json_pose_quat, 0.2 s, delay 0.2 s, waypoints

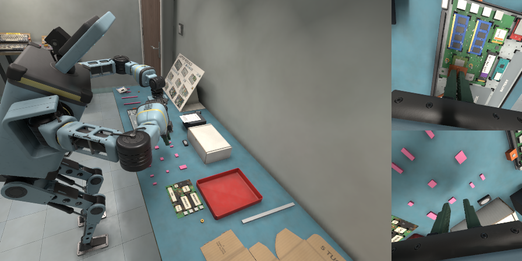R 504 -207 93, 28 1 -96, 43 89 13, 27. L 541 104 60, 0 0 -100, -100 -1 0, 4. Base. Camera 259 -941 713, 39 72 -58, 91 -42 9
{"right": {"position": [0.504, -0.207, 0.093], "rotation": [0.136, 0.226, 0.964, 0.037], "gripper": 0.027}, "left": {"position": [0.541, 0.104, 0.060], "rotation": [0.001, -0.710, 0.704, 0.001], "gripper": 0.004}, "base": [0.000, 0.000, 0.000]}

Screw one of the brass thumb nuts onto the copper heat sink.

{"right": {"position": [0.503, -0.334, 0.090], "rotation": [0.090, 0.315, 0.944, 0.031]}, "left": {"position": [0.538, 0.092, 0.056], "rotation": [0.002, -0.711, 0.704, 0.000], "gripper": 0.000}}
